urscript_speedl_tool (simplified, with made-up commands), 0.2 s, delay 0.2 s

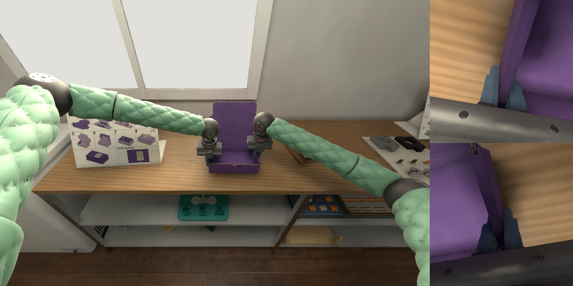R 205 611 602, 0 100 0, 100 0 -3, 9. L -26 621 569, 0 100 -1, 100 0 -3, 9. Base. Head 0 40. Camera 1482, 0 65 76, 100 0 0

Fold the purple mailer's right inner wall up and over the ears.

right: speedl(in_tool([-0.001, 0.005, 0.042, 0.03, 0.00, -0.02]), a=5)
right: rq_move(238)
left: speedl(in_tool([0.002, 0.003, 0.032, 0.00, 0.00, 0.00]), a=5)
left: rq_move(238)
set_base([0.000, 0.000, 0.00])
set_head([0.00, 0.00])
